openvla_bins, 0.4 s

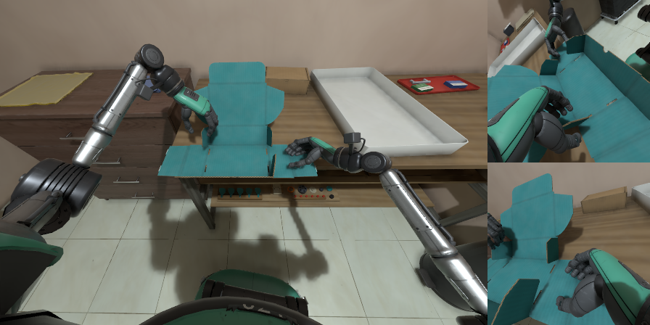R 157 -18 541, -78 37 50, 2 -79 61, 45, tips 14 17 124, 21 77 125, 4 77 125, -12 77 122, -23 79 109. L -144 -105 539, -11 62 78, -99 -8 -7, 42, tips 15 -18 125, 21 -75 125, 4 -75 125, -12 -76 122, -28 -78 109. Base. Head 9 43. Camera 1266, -2 -63 -78

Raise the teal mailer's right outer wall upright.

128 128 128 128 129 128 119 128 128 128 128 128 128 128 128 128 127 128 128 125 129 128 129 142 146 128 128 128 112 128 128 128 128 128 128 128 128 128 128 128 128 128 128 128 128 128 128 128 128
